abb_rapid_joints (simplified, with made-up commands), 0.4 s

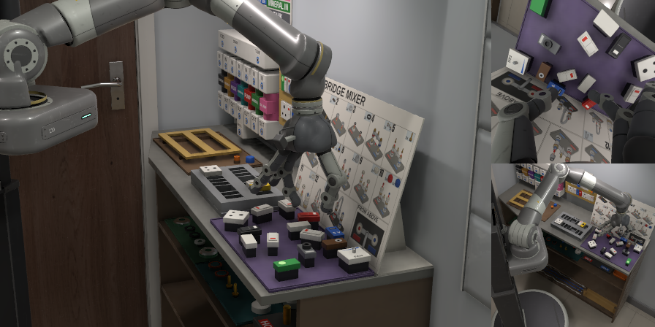R joints -56 68 -68 93 47 75 151, 656 125 98, 7 -3 -100, -93 37 -7, 55, tips 0 -40 176, 30 124 158, 0 38 178, -30 124 157. Torso joints 854. Base. Camera 1068 -1284 633, -35 89 -30, 93 36 0
MoveAbsJ [-55.5,68.5,-67.6,93.2,47.2,75.3,151.5], v10, fine, tool0;
g_MoveTo 55.0;
Set_thumb [0.0,-40.1,175.8];
Set_index [30.3,123.6,158.1];
Set_middle [0.0,38.3,178.2];
Set_ring [-30.3,124.2,157.0];
Set_torso [853.8];
Set_base [0.0,0.0,0.0];

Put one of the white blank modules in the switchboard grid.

MoveAbsJ [-51.1,62.0,-58.7,92.0,38.1,73.0,119.1], v100, fine, tool0;
g_MoveTo 56.3;
Set_thumb [0.0,-40.8,175.8];
Set_index [30.3,124.3,157.3];
Set_middle [0.0,38.8,178.3];
Set_ring [-30.3,124.3,156.9];
Set_base [0.3,0.0,0.0];
